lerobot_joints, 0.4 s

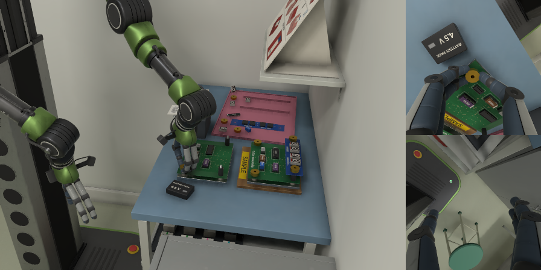R joints 1 -37 91 20 -71 31, 147 -205 783, 26 -13 -96, 70 -65 28, 126, tips 0 -75 146, 12 74 147, -12 74 147. L joints -40 25 40 -6 -104 -9, 411 -40 843, 0 -1 -100, -66 75 -1, 15, tips 0 17 145, 12 -15 147, -12 -15 147. Torso joints 827. Base. Camera 601 -959 1503, -13 85 -51, 99 16 2
{"right_j1.pos": 0.6, "right_j2.pos": -37.2, "right_j3.pos": 91.4, "right_j4.pos": 19.5, "right_j5.pos": -71.1, "right_j6.pos": 31.0, "right_grip.pos": 100, "right_thumb_x.pos": 0.0, "right_thumb_y.pos": -74.9, "right_thumb_z.pos": 145.6, "right_index_x.pos": 11.5, "right_index_y.pos": 73.7, "right_index_z.pos": 146.7, "right_middle_x.pos": -11.5, "right_middle_y.pos": 73.7, "right_middle_z.pos": 146.7, "left_j1.pos": -39.6, "left_j2.pos": 25.2, "left_j3.pos": 40.0, "left_j4.pos": -5.6, "left_j5.pos": -104.3, "left_j6.pos": -8.6, "left_grip.pos": 12, "left_thumb_x.pos": 0.0, "left_thumb_y.pos": 17.2, "left_thumb_z.pos": 145.3, "left_index_x.pos": 11.5, "left_index_y.pos": -15.3, "left_index_z.pos": 146.6, "left_middle_x.pos": -11.5, "left_middle_y.pos": -14.7, "left_middle_z.pos": 146.8, "t1.pos": 826.6, "forward.pos": 0.0, "left.pos": 0.0, "turn_left.pos": 0.0}

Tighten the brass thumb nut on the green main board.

{"right_j1.pos": 0.6, "right_j2.pos": -37.3, "right_j3.pos": 91.4, "right_j4.pos": 19.5, "right_j5.pos": -71.1, "right_j6.pos": 30.9, "right_grip.pos": 100, "right_thumb_x.pos": 0.0, "right_thumb_y.pos": -74.8, "right_thumb_z.pos": 145.6, "right_index_x.pos": 11.5, "right_index_y.pos": 73.6, "right_index_z.pos": 146.7, "right_middle_x.pos": -11.5, "right_middle_y.pos": 73.6, "right_middle_z.pos": 146.7, "left_j1.pos": -46.9, "left_j2.pos": 15.4, "left_j3.pos": 55.1, "left_j4.pos": -35.3, "left_j5.pos": -89.9, "left_j6.pos": -58.2, "left_grip.pos": 0, "left_thumb_x.pos": 0.0, "left_thumb_y.pos": 6.6, "left_thumb_z.pos": 141.4, "left_index_x.pos": 11.5, "left_index_y.pos": -7.0, "left_index_z.pos": 143.8, "left_middle_x.pos": -11.5, "left_middle_y.pos": -7.0, "left_middle_z.pos": 144.3, "t1.pos": 826.7, "forward.pos": 0.0, "left.pos": 0.0, "turn_left.pos": 0.0}
